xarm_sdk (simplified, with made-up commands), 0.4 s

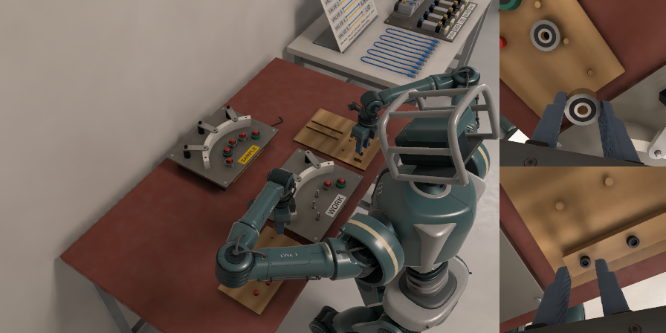R 376 -263 55, 0 1 -100, 0 -100 -1, 28. L 343 205 74, 0 1 -100, 78 -63 0, 35. Base. Camera -215 813 1239, 51 -45 -74, -69 -72 -3
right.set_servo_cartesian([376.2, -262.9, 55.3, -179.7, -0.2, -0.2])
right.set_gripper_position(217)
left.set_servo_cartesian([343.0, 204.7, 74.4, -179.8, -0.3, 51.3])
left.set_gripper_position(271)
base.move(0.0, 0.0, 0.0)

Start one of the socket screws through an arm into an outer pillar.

right.set_servo_cartesian([375.1, -265.9, 53.0, -179.9, -0.1, -0.3])
left.set_servo_cartesian([354.9, 102.2, 75.2, -180.1, -0.2, 51.3])
left.set_gripper_position(0)
base.move(0.1, 0.1, 0.0)
